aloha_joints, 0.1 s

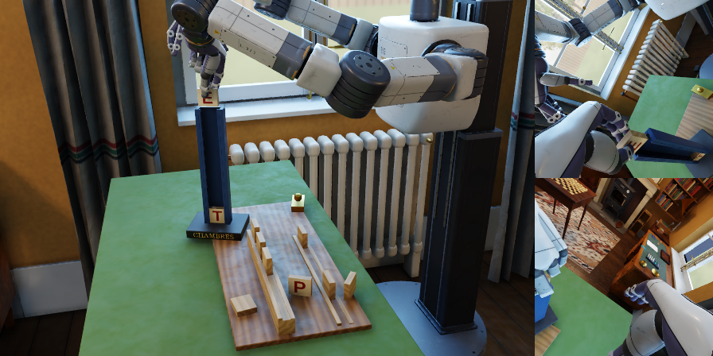R joints 114 11 -81 71 -104 92 -121, 625 6 409, 0 0 -100, 100 0 0, 96, tips 15 -12 123, 21 106 124, 4 106 125, -13 107 122, -28 104 102. L joints 94 29 -59 53 115 -102 -85, 630 167 346, 22 -18 -96, 45 89 -7, 7, tips 16 -38 123, 24 -61 125, 6 -60 125, -10 -43 56, -22 -42 51. Torso joints 622. Camera 730 1266 607, -18 -90 -39, -98 21 -3
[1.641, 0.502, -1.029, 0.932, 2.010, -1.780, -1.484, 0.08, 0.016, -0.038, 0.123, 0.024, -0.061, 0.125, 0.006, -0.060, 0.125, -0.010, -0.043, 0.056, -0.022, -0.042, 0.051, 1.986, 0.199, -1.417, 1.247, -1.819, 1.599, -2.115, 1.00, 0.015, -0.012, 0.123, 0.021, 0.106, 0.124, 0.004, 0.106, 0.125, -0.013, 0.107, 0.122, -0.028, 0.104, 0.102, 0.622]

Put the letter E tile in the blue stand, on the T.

[1.626, 0.506, -1.024, 0.937, 2.014, -1.777, -1.495, 0.00, 0.017, -0.050, 0.118, 0.022, -0.054, 0.123, 0.006, -0.053, 0.121, -0.010, -0.044, 0.055, -0.022, -0.042, 0.051, 1.986, 0.198, -1.417, 1.247, -1.819, 1.599, -2.114, 1.00, 0.015, -0.012, 0.123, 0.021, 0.106, 0.124, 0.004, 0.106, 0.125, -0.013, 0.107, 0.122, -0.028, 0.104, 0.102, 0.622]
